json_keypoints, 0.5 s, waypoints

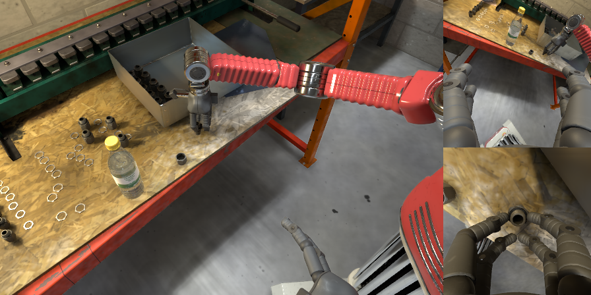R 554 -518 49, 0 0 -100, -18 -98 0, 25, tips 18 -19 147, 18 22 146, -18 8 146, -18 -8 146. L 452 25 296, 52 -70 -49, -63 -70 33, 126, tips 18 74 147, 18 -74 147, -18 -74 147, -18 74 147. Camera 532 183 816, -3 -62 -79, -100 7 -1
{"right": {"points": [554.1, -518.5, 168.6, 558.3, -496.2, 48.6, 550.4, -540.8, 48.6], "thumb": [18.4, -19.0, 146.9], "index": [18.4, 22.3, 146.5], "middle": [-18.4, 8.4, 146.4], "ring": [-18.4, -8.4, 146.4]}, "left": {"points": [389.0, 109.0, 354.6, 405.8, -26.0, 319.8, 497.4, 76.9, 271.3], "thumb": [18.4, 74.0, 146.6], "index": [18.4, -74.1, 146.5], "middle": [-18.4, -74.1, 146.5], "ring": [-18.4, 74.1, 146.5]}}

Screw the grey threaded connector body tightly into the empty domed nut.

{"right": {"points": [552.5, -517.9, 168.4, 556.6, -506.2, 48.4, 552.1, -530.9, 48.5], "thumb": [18.4, -12.0, 143.9], "index": [18.4, 13.3, 143.5], "middle": [-18.4, 0.4, 142.6], "ring": [-18.4, -0.4, 142.6]}, "left": {"points": [388.9, 108.9, 354.6, 405.7, -26.1, 319.8, 497.4, 76.8, 271.3]}}
